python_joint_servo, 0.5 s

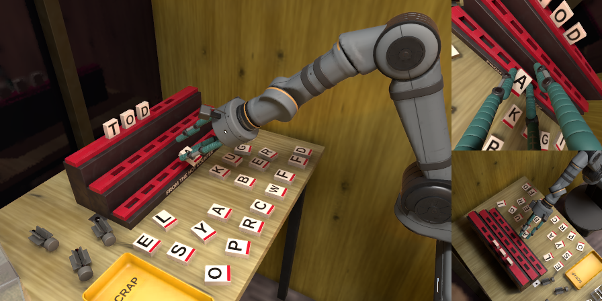R joints -8 4 18 116 -13 -7 110, 763 67 104, 79 8 -61, 61 -3 79, 43. Torso joints 577. Base. Camera 323 637 571, 41 -72 -55, -87 -50 0
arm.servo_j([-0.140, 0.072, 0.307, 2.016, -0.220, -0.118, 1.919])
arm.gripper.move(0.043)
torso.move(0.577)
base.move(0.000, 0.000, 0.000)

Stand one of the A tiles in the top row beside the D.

arm.servo_j([-0.172, 0.232, 0.430, 1.982, -0.072, -0.676, 1.955])
arm.gripper.move(0.041)
torso.move(0.575)
